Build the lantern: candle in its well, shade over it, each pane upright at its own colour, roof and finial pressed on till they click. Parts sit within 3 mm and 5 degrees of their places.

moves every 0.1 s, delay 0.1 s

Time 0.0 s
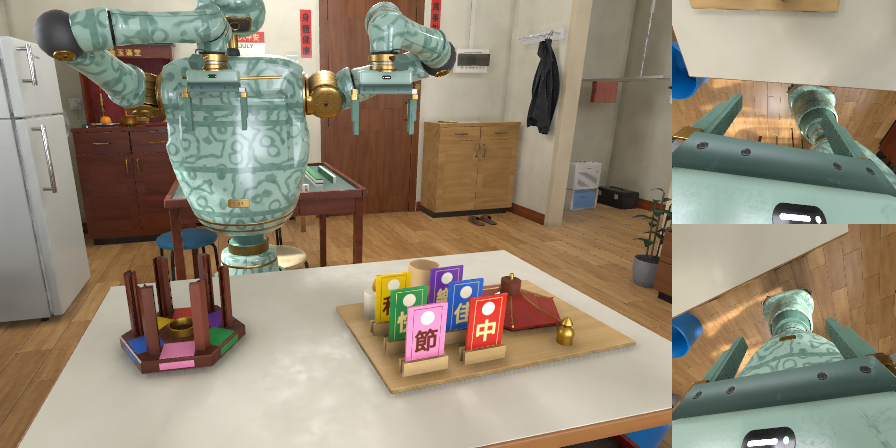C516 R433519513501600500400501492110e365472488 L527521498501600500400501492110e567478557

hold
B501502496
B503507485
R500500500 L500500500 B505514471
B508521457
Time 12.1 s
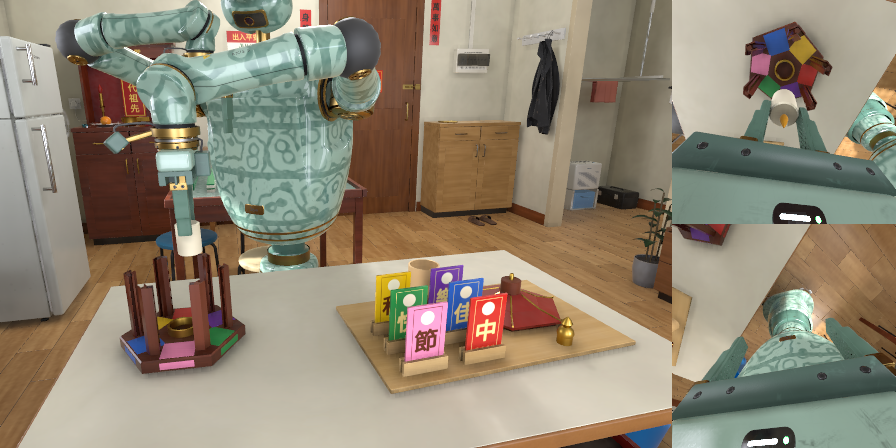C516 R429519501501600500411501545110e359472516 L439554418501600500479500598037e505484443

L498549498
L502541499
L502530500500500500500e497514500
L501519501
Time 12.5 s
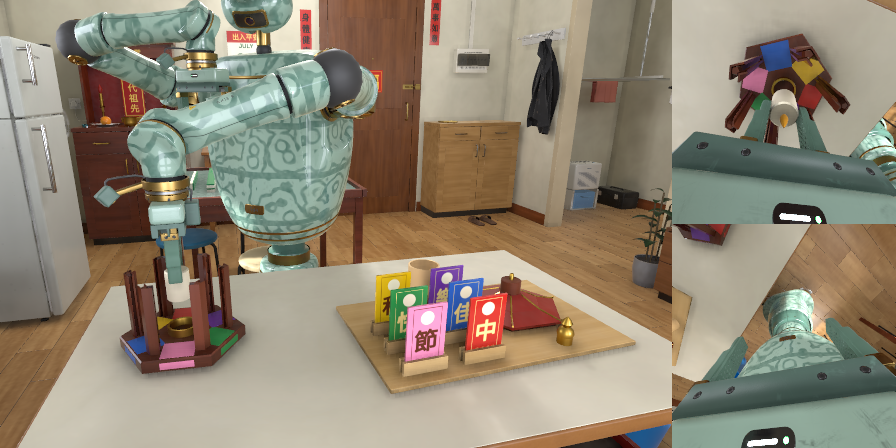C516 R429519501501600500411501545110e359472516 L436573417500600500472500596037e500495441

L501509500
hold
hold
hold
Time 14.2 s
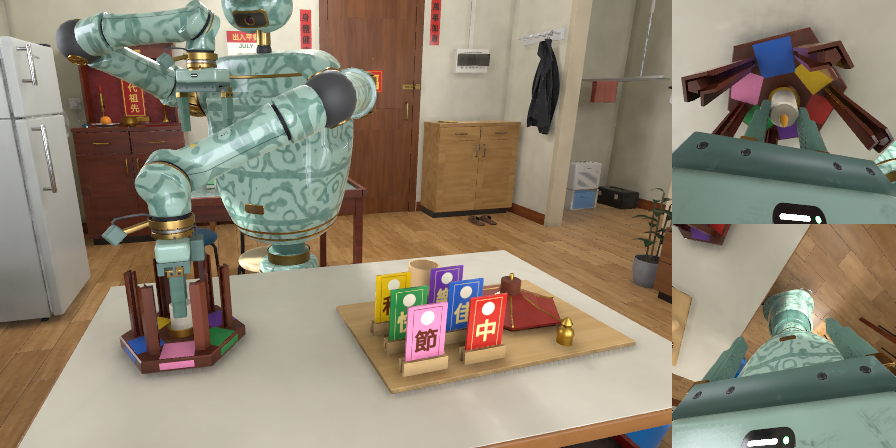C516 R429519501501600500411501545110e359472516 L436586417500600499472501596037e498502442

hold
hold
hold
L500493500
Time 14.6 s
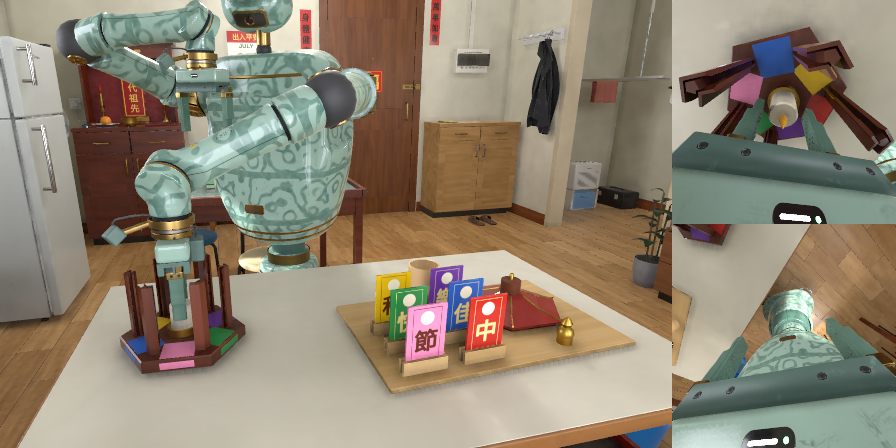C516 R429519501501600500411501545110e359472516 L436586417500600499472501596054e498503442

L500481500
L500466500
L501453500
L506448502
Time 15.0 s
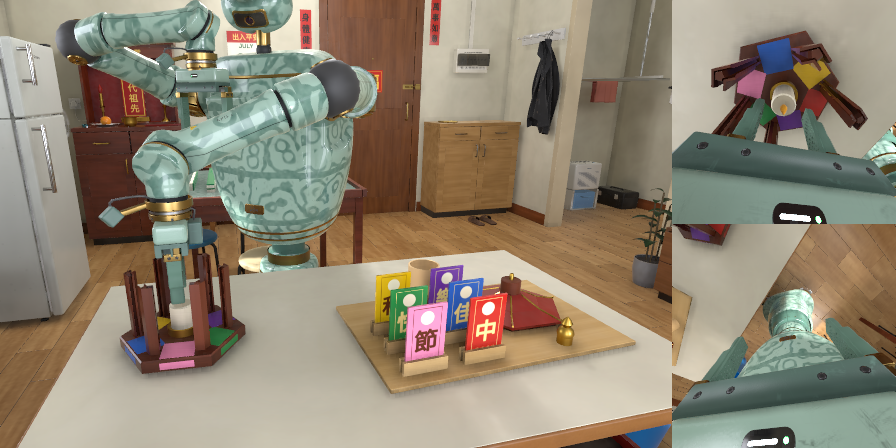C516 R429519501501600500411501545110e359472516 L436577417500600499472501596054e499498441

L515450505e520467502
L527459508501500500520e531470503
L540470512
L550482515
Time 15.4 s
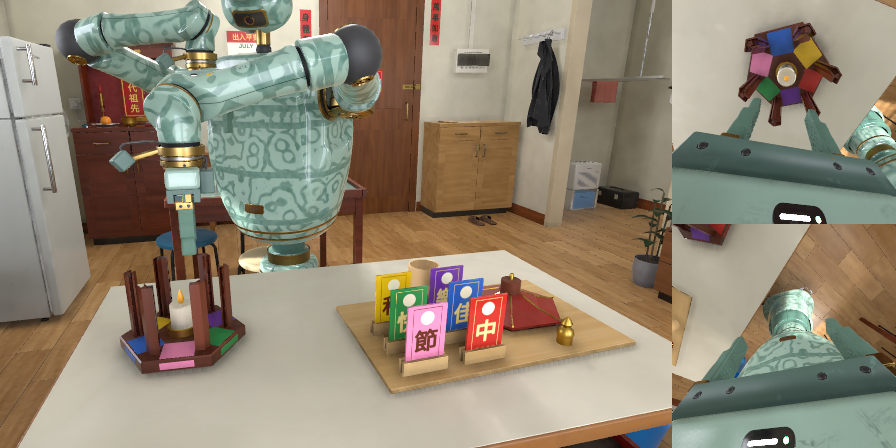C516 R429519501501600500411501545110e359472516 L444558419500600499472501596074e508485442

L554490515
L554495515
L554499516
L555503516
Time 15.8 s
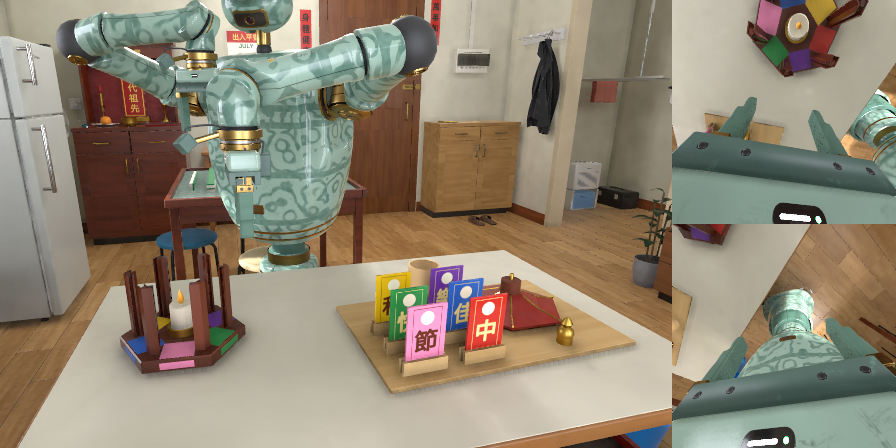C516 R429519501501600500411501545110e359472516 L466554425499600499472501596074e531482445

L555506516
L554507516
L554509516
L553511516
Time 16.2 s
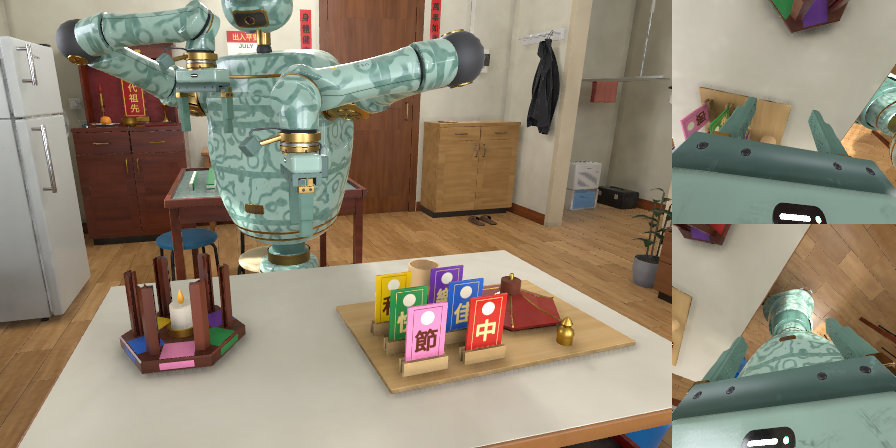C516 R429519501501600500411501545110e358472516 L488556431499600499472501596074e553486454

L553513516
L553514515
L553515515
L552516514
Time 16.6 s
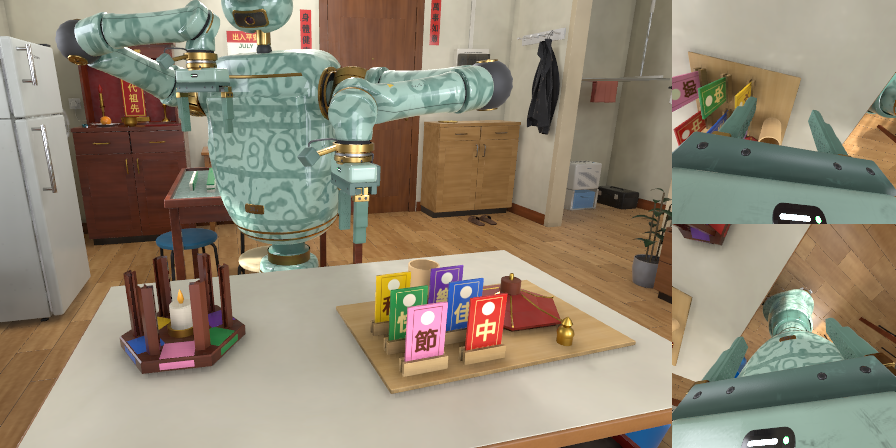C516 R430519501501600500411501545110e358472516 L510561437499600499472501596074e572497470

L552518514
L550518514
L548519514
L540516511
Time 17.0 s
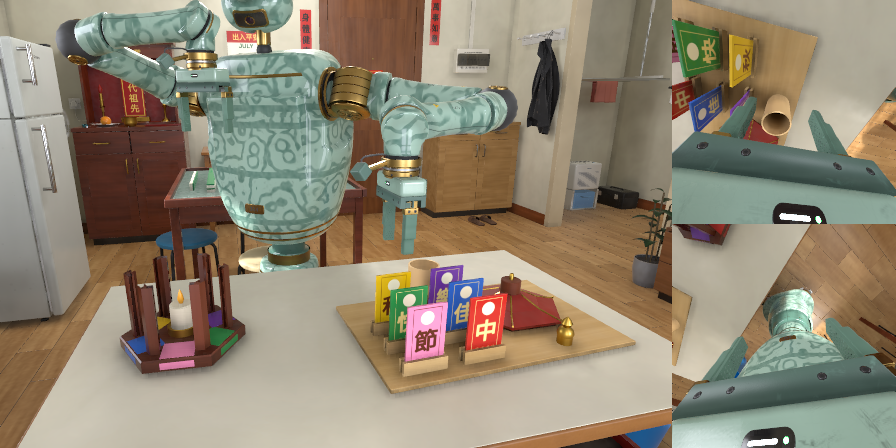C516 R430519501501600500411501545110e358472516 L531568443500600500472500596074e583508490

L529512508e505513527
L516507505
L506503502500500500500
hold
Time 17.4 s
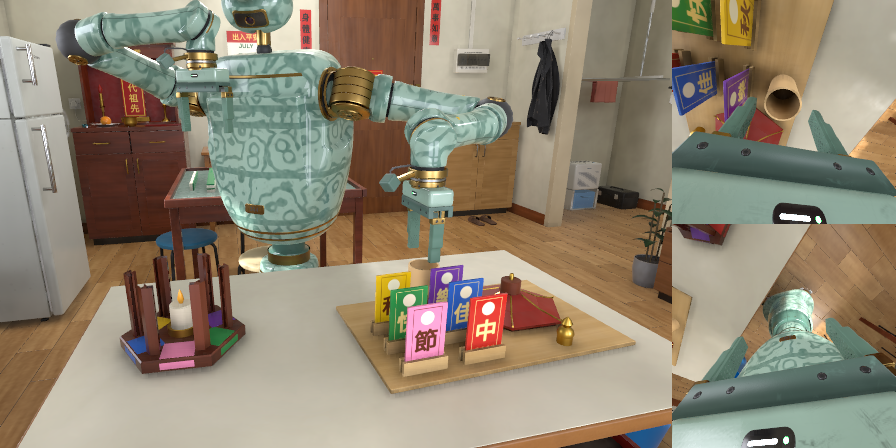C516 R430519501501600500411501545110e359472516 L542573446500600500472500596074e586514503

hold
hold
L502507500
L503515500
L502521501
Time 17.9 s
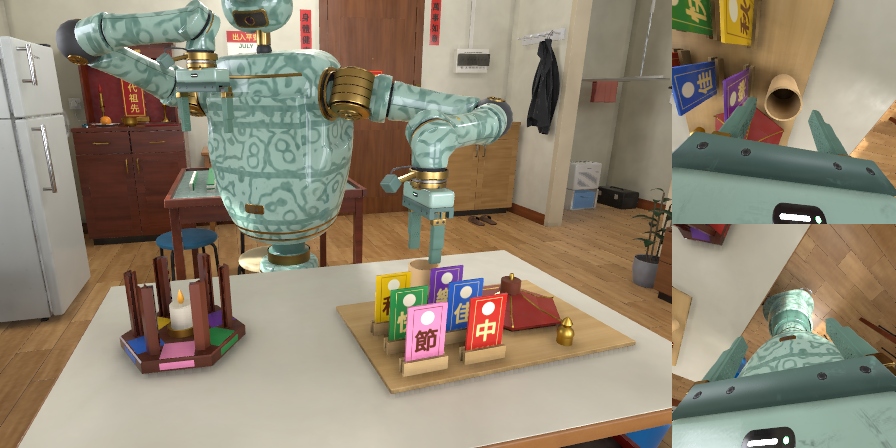C516 R429519502501600500411501545110e359472516 L542574446500600500472500596074e586514503

L501523501e500495496
L500519500e500493494
L500513500e500494495
Le500497498
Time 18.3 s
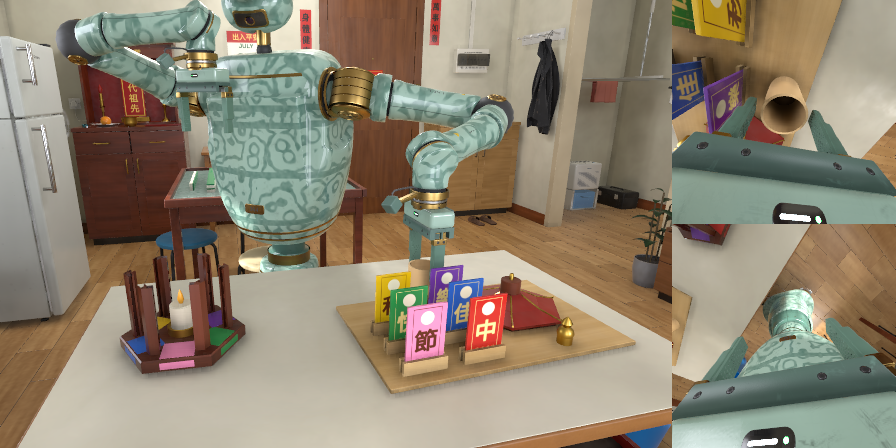C516 R430519501501600500411501545110e359472516 L543583446500600500472500596074e586513502

hold
hold
hold
L500500500500500500497
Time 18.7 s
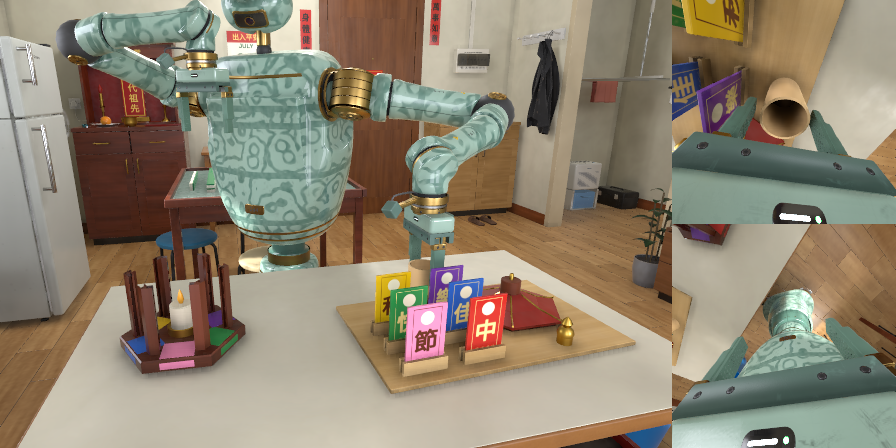C516 R430519502501600500411501545110e359472516 L543585446500600500472500596074e586512501

hold
hold
L500500501500500500497
hold
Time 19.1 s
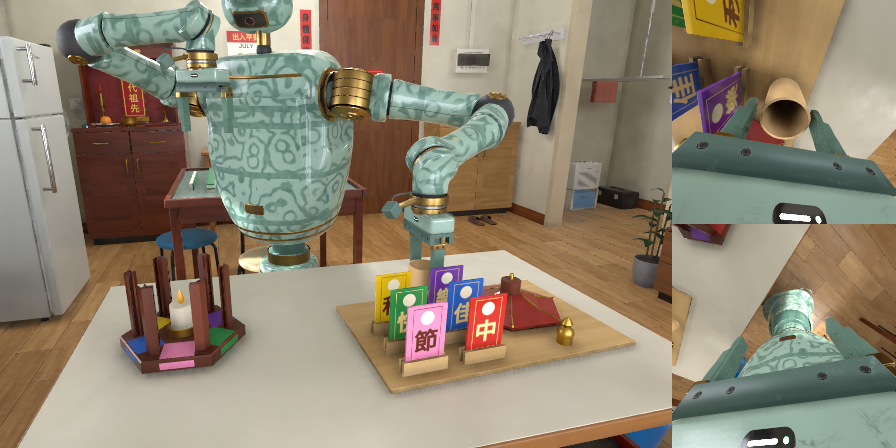C516 R430519501501600500411501545110e359472516 L543585446500600500472500596068e586512501

L500499500500500500497
L500499500
L500500500500500500497
hold
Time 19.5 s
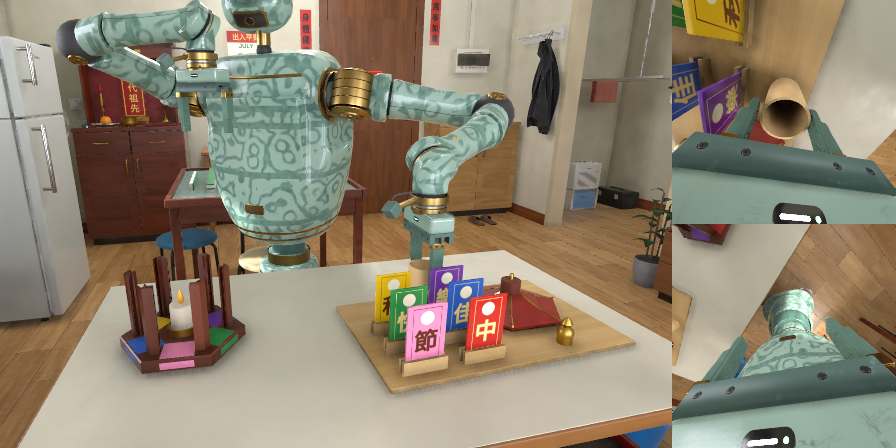C516 R430519501501600500411501545110e359472516 L543585446500600500472500596062e586512501

L500499501500500500497
hold
L500500500500500500497
L500500500
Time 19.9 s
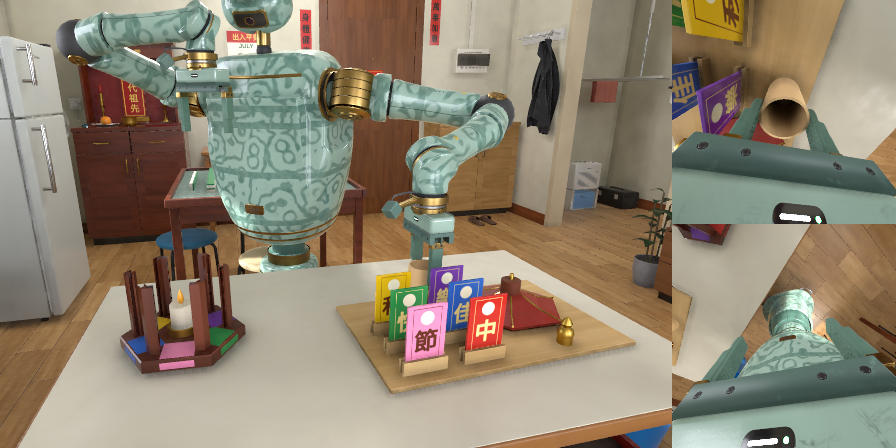C516 R430519501501600500411501545110e359472516 L543585446500600500472500596058e586512501

hold
L499498500
L498488500
L495475499
L485464497e499497493
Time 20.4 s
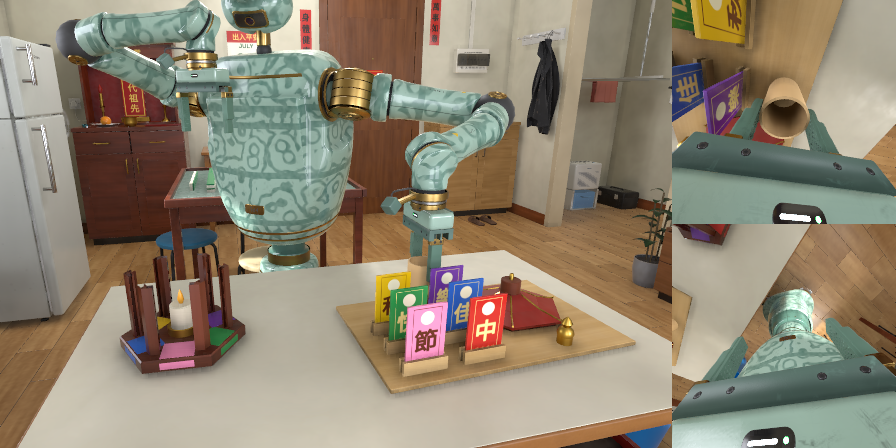C516 R430519501501600500411501545110e359472516 L542581446500600500472500596058e586511501

L473459493
L465460490
L459464489
L455469489
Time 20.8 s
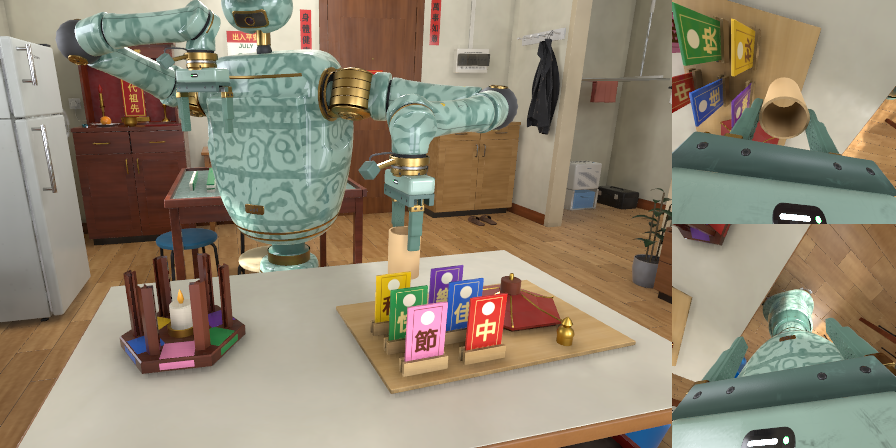C516 R430519501501600500411501545110e359472516 L531565443500600500472500596058e585508494

L454472488
L452475488
L451477487
L451480486e465477457
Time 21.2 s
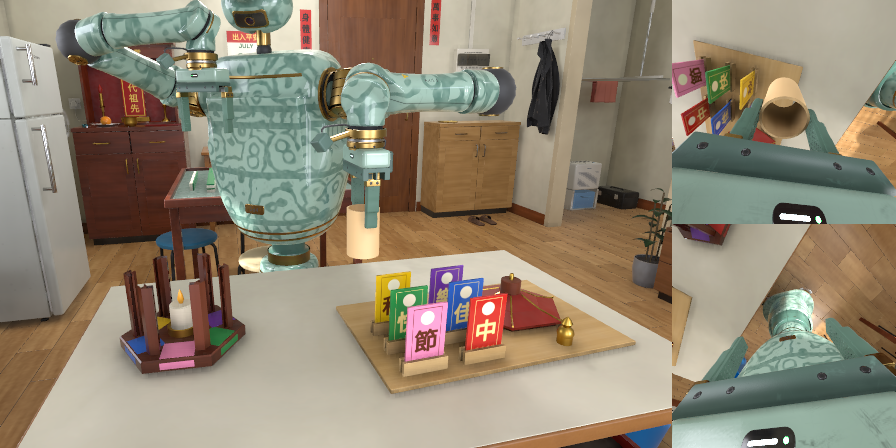C516 R430519501500600500411501545110e359472516 L511554437500600500472500596058e576500475

L450482486500500500500e461476461
L449483486e458477465
L448484486e457480469
L448486486e454481473
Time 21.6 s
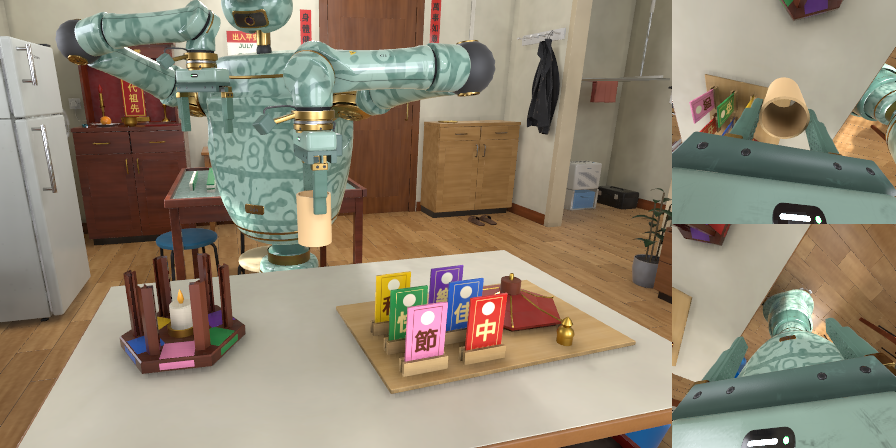C516 R429519501500600500411501545110e359472516 L489546431501600500472500596058e559490458

L448489486
L448491485
L447493485
L447495485
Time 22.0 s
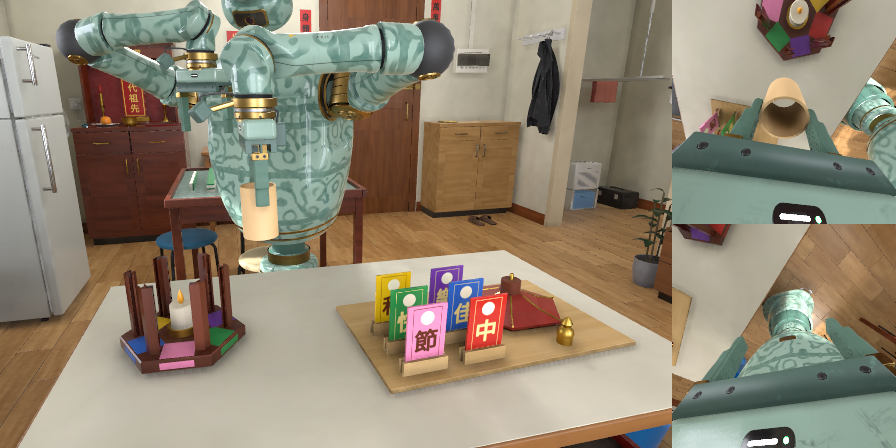C516 R429519501500600500411501545110e359472516 L467542426501600500472500596058e538483448

L447498485
L448502485
L453508486
L466518489
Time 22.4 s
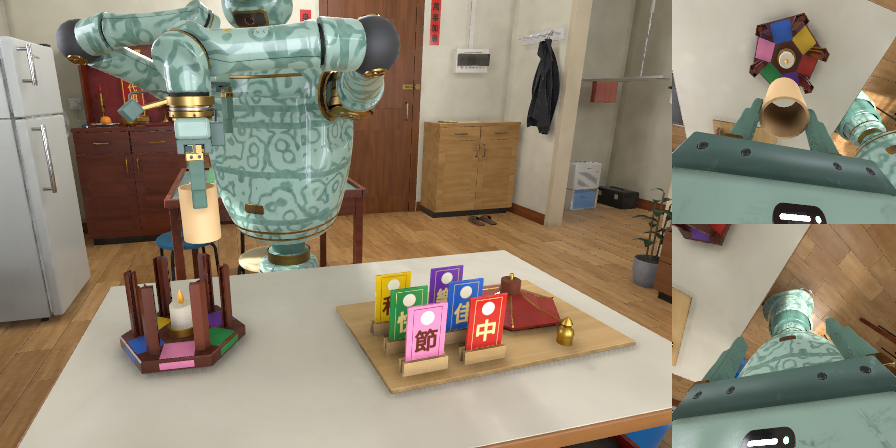C516 R429519501500600500411501545110e359472516 L444542420501600501472500596058e515482443

L479527493
L492533496
L499534498
L502527499
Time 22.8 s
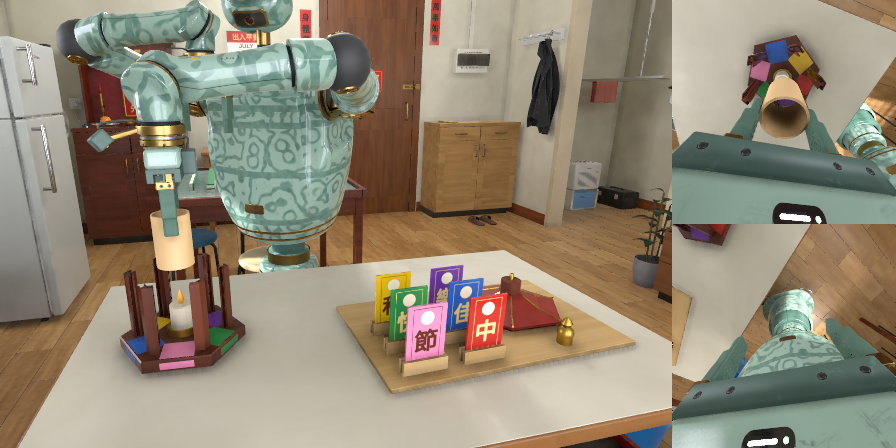C516 R429519501501600500411501545110e359472516 L436553418500600500472500596058e503488442

L501517500
L501508500
hold
hold
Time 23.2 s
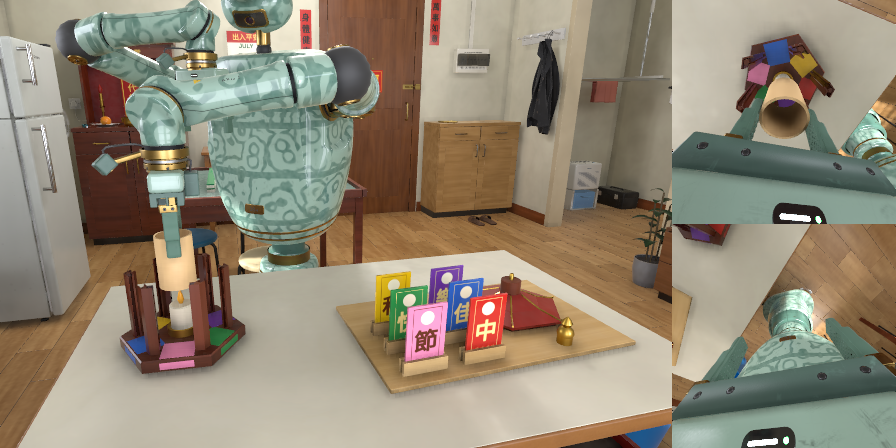C516 R429519501501600500411501545110e359472516 L436560417500600500472500596058e504493441

hold
L500509500
L501519500
L501526500
L500526500499500501500
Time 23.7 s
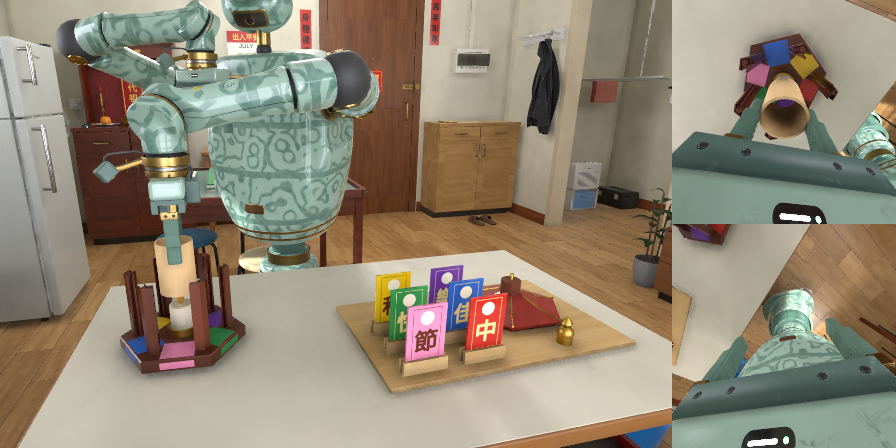C516 R429519502501600500411501545110e359472516 L436564417500600500472500596058e503496441

L500522500
L501516500
L500512500
L500512501
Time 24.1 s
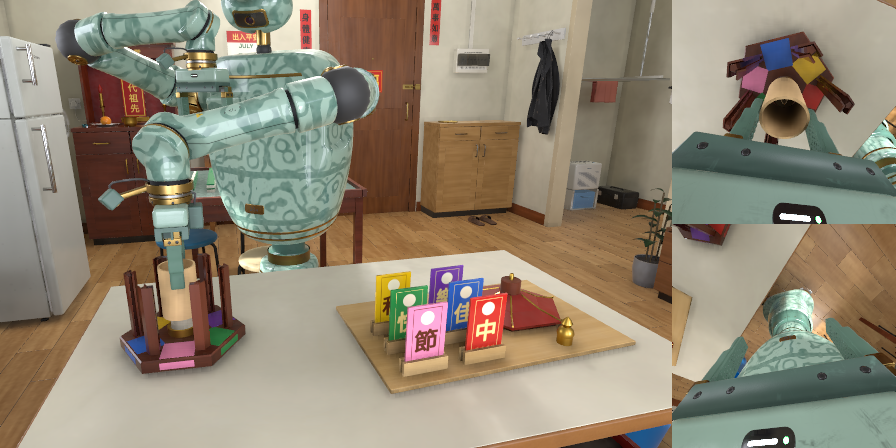C516 R429519501501600500411501545110e359472516 L436573417499600499472501596058e503501441

L500512501
L500511501
L500510500
L500508500
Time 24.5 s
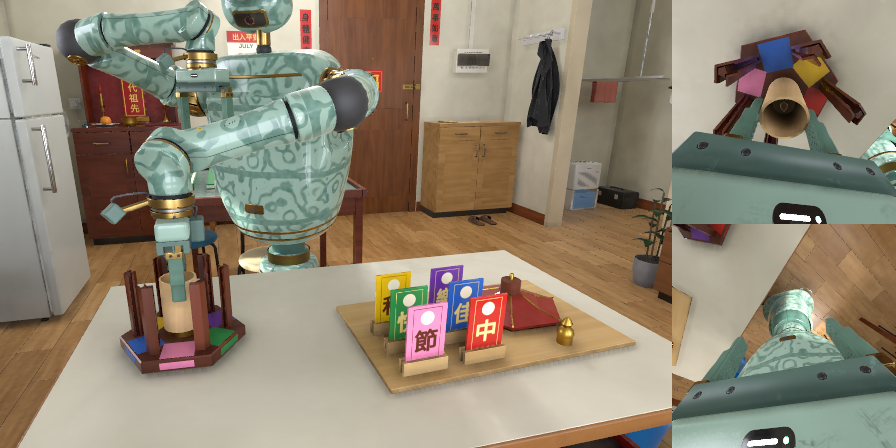C516 R429519501501600500411501545110e359472516 L436579417499600499472500596058e502504441

L500505500
hold
hold
L501500501500500500514
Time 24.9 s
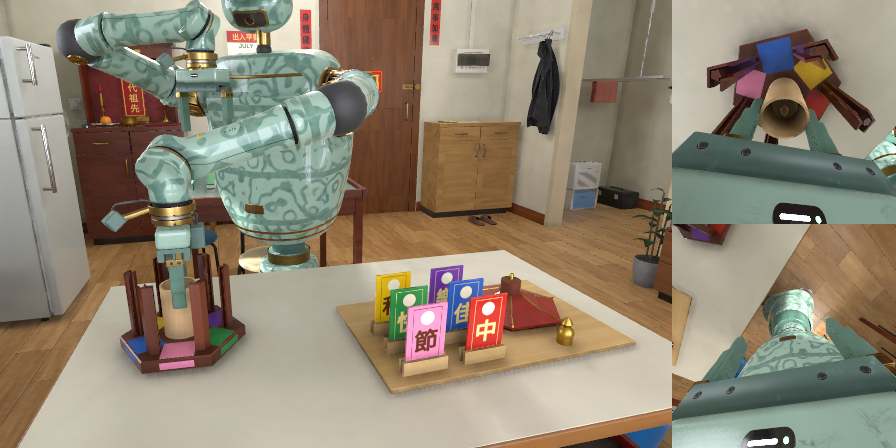C516 R429519502501600500411501545110e359472516 L436581417499600499472501596058e502506441

hold
L500500501
hold
L500493500e499492499
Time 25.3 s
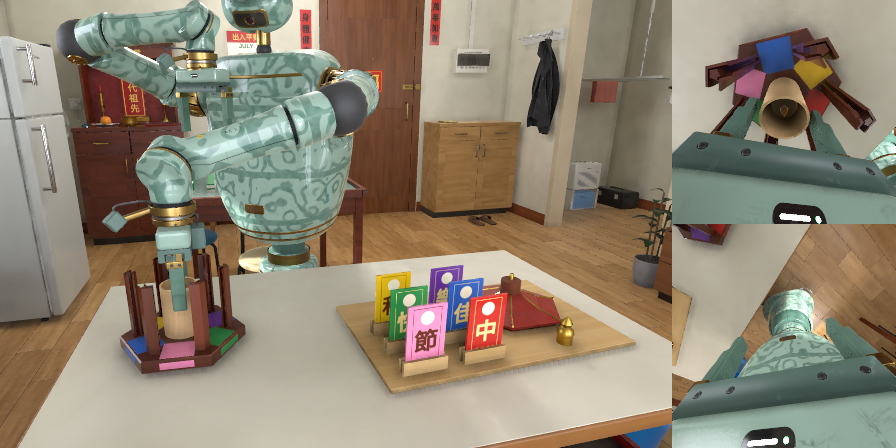C516 R429519501501600500411501545110e359472516 L436581417499600499472501596072e502506441

L500481500
L500466500
L501453501
L508449501
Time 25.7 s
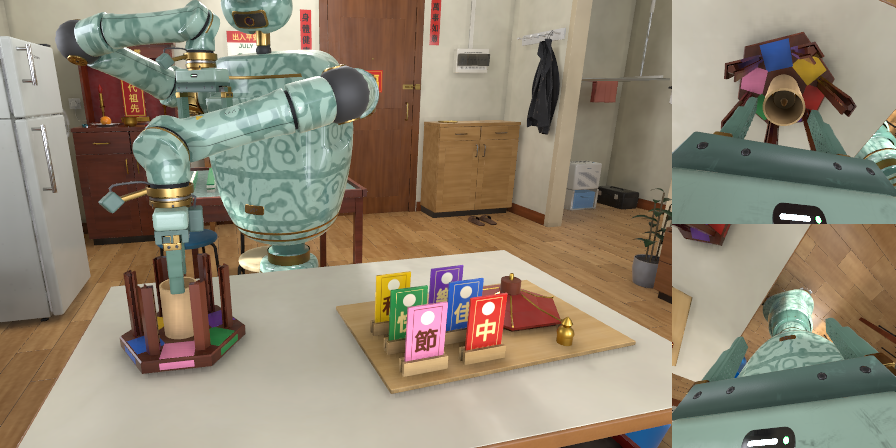C516 R429519501501600500411501545110e359472516 L436571417499600499472501596072e503501441

L520452502
L534462502501499499497
L546474503
L553485504501500499497
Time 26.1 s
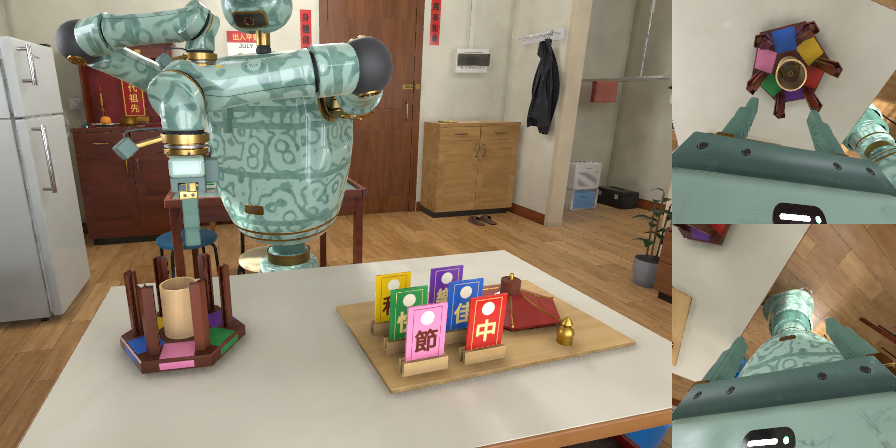C516 R429519501501600500411501545110e359472516 L446553417499600499472501596069e512490441

L556493504
L557499504500500500497
L557504504
L557508504501500499497
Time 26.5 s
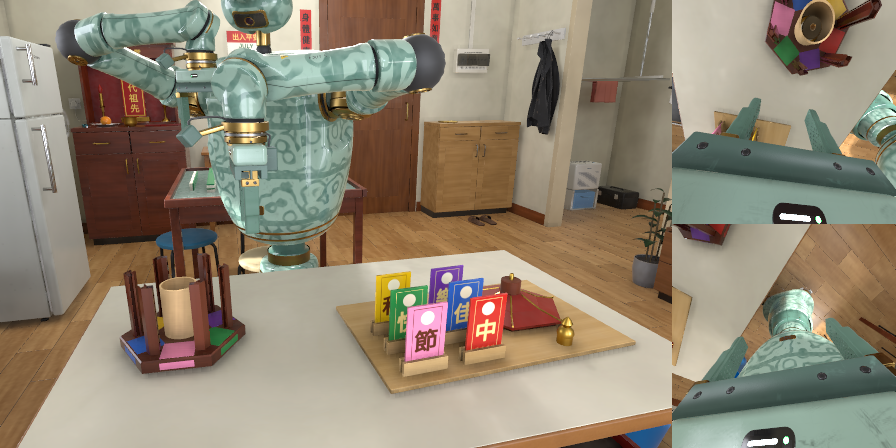C516 R429519501501600500411501545110e359472516 L469551419499600499472501596063e534489445

L556510504501500499500
L555512503501500499497
L554514503
L553516504500500499497
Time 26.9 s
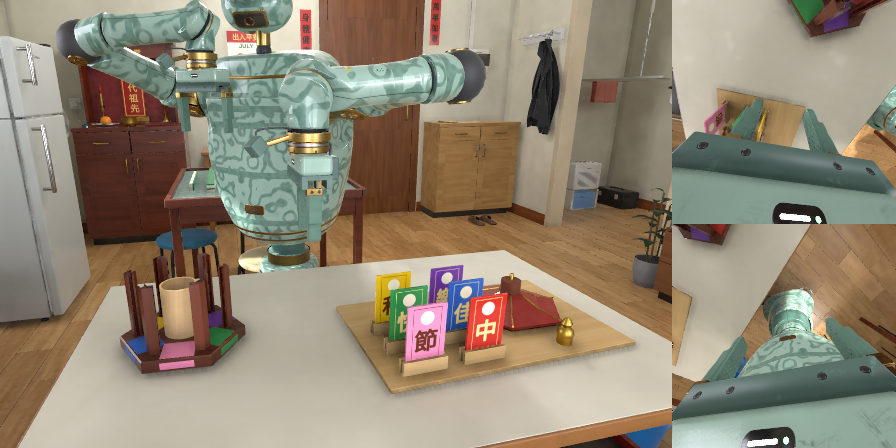C516 R429519501501600500411501545110e359472516 L493555420499600500472500596057e554493454

L553517504
L551518503500499500497
L548519503
L539516502500500499497
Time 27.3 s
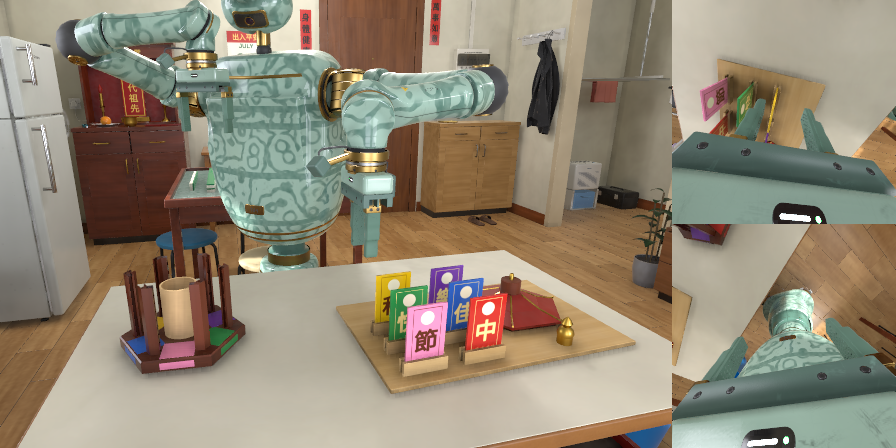C516 R430519501501600500411501545110e359472516 L515563421499600500471500596051e569499466

L527512502
L515507501500500500497
L507503501
L502500500500500500497
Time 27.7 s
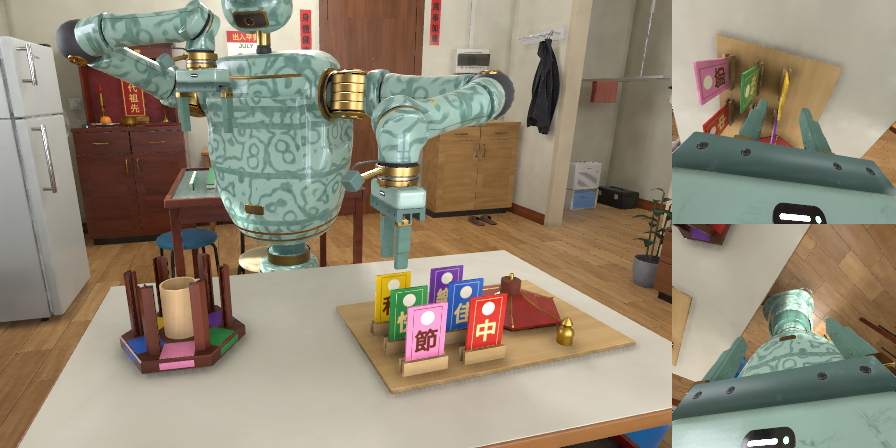C516 R429519501501600500411501545110e359472516 L525567421500600500471500596045e574501473

hold
L499499500500500499497
hold
L500499501500500500497
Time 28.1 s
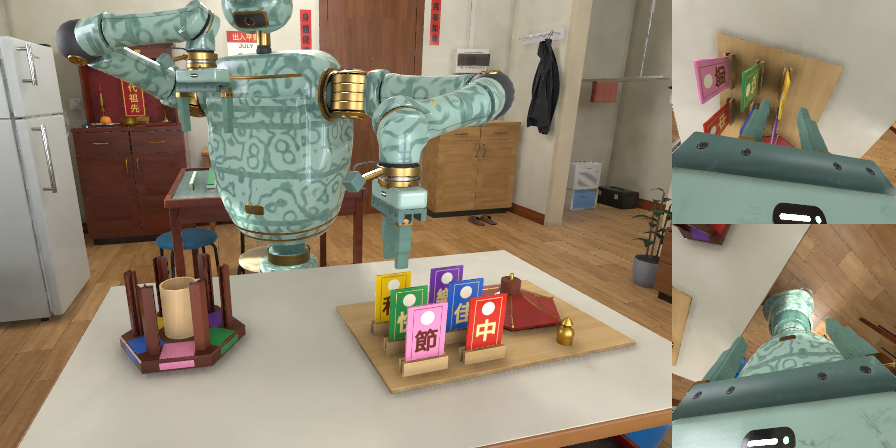C516 R429519501501600500411501545110e359472516 L525567421500600500471500596039e575501473

hold
L500499500500500500497
L499503500
L498510500500500500497
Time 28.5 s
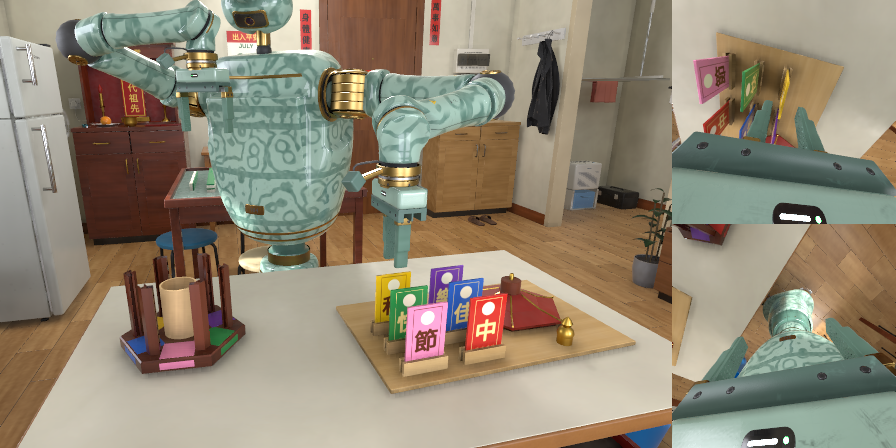C516 R430519501501600500411501545110e359472516 L525567421500600500471500596033e575501473

L498518500
L499523500499501500500
L499522500
L500516501
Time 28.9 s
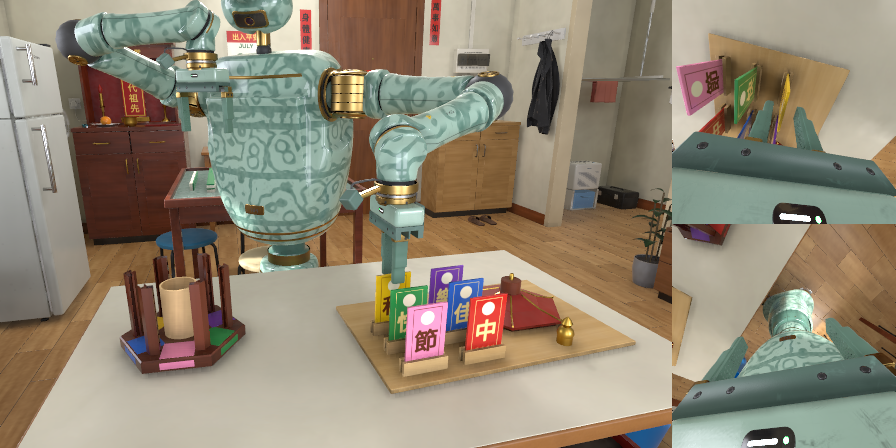C516 R429519501501600500411501545110e359472516 L524575421500600500472500596030e573502472

L500509501
L500503500500500500497
hold
hold
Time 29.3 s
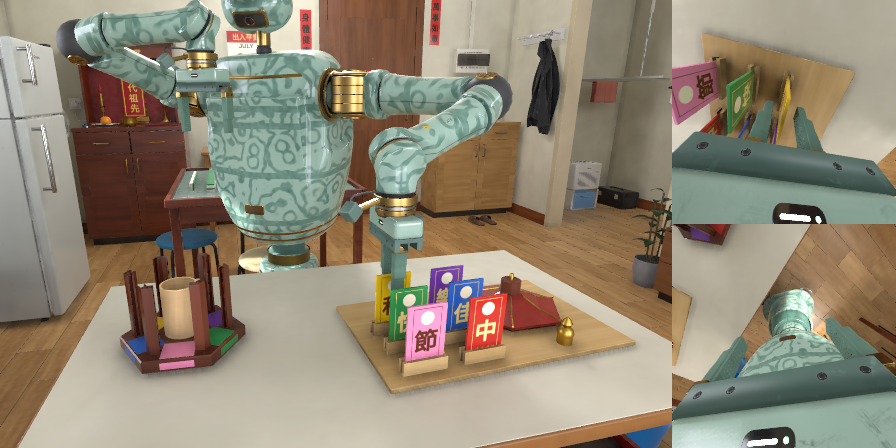C516 R430519501501600500411501545110e359472516 L524579421500600500472500596027e573503471

hold
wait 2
L500499501500500500473
hold
hold
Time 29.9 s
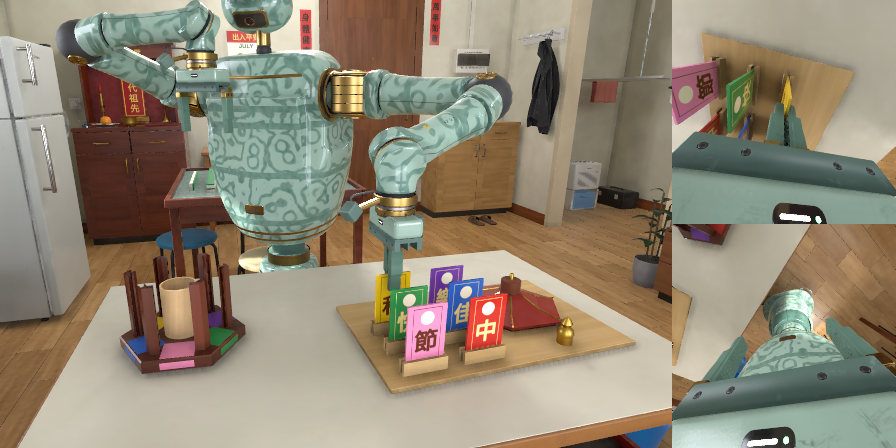C516 R429519501501600500411501545110e359472516 L524579421500600500472500596003e573503471

L500500500
L500495500
L500486500
L498474500500498500500
L493463500500495500500
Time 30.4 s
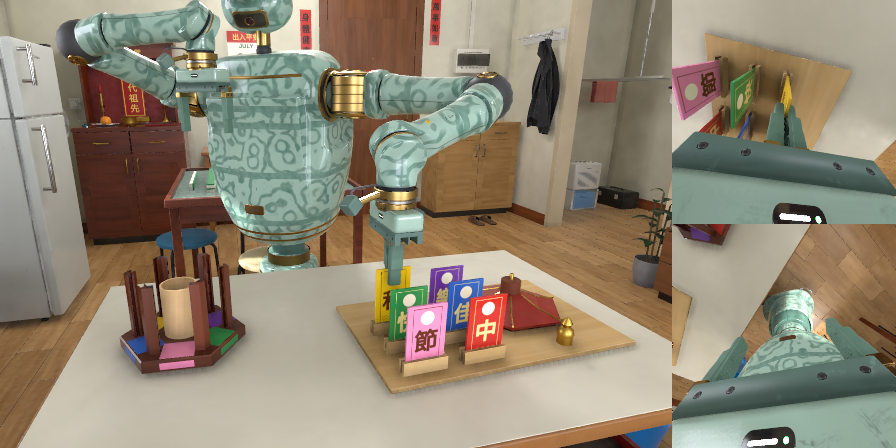C516 R430519501501600500411501545110e359472516 L524575421500600500472500596003e573502471

L482459501500491500500e496491493
L469459501500488500500e489487485
L459463500500487500500e480485477
L453469501501487500500e475483473
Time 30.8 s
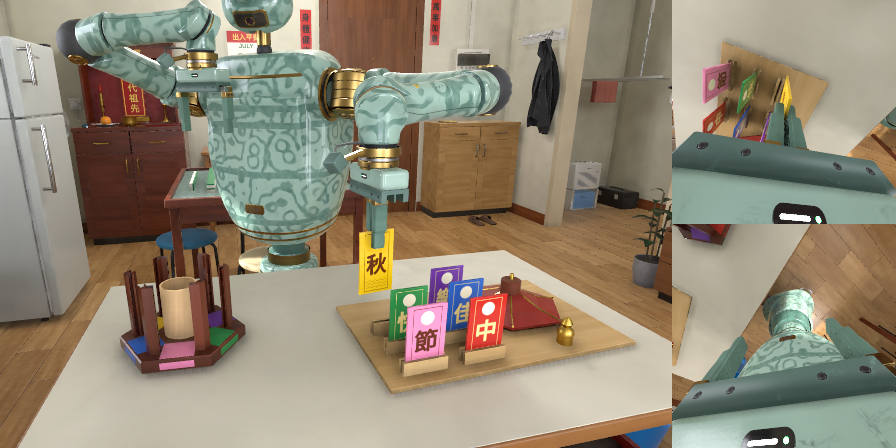C516 R430519502500600500411501545110e359472516 L515558421500600499459501591003e571499469

L449474501501486500500
L447477501500486500500
L446480500500486500500
L446483501500486500500
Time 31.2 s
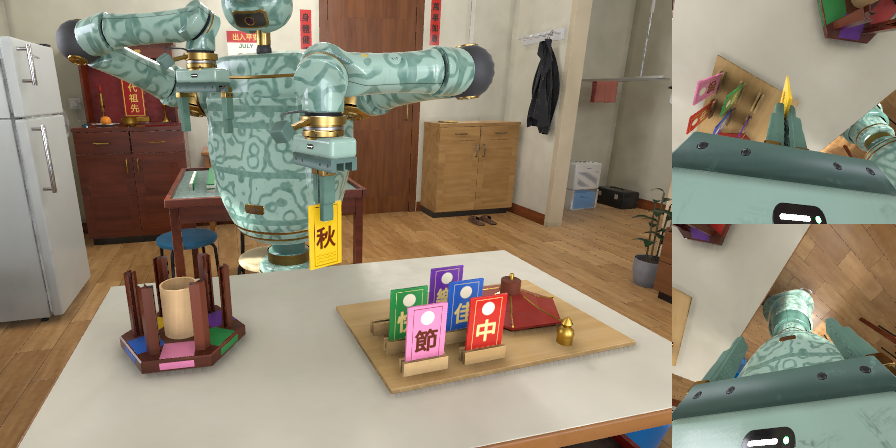C516 R430519501500600500411501545110e359472516 L493548422501600500441501581003e559491457

L445485501500486501500
L444487501500487501500
L444489500500487501500
L444490500500486500500
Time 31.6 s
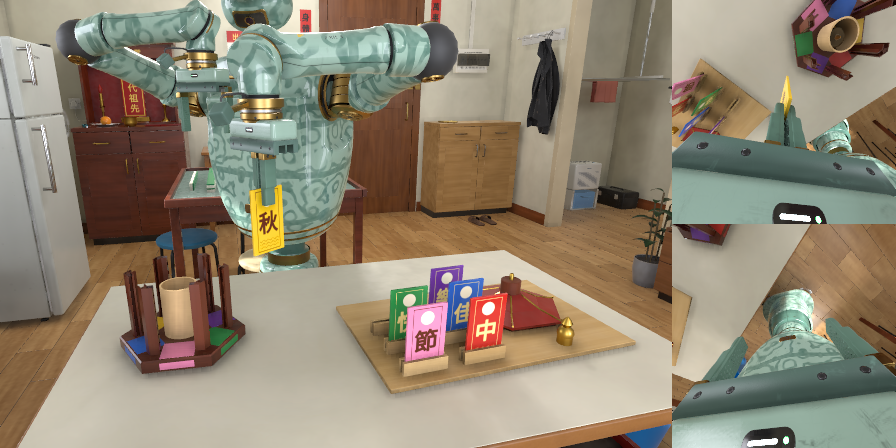C516 R430519501500600500411501545110e359472516 L470542422500600500427500568003e540484448

L443492500500486500500
L443494500499486501500
L443496500499486501500
L444498500499487501500
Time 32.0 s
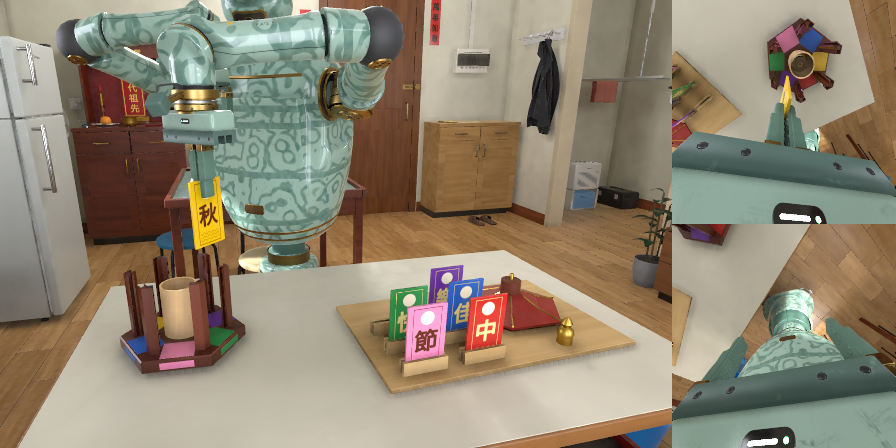C516 R429519501500600500411501545110e359472516 L445539422501600500414501551003e517478444

L448500500499488501500
L455503500500489501500
L467505500500492501500
L479508500499494501500
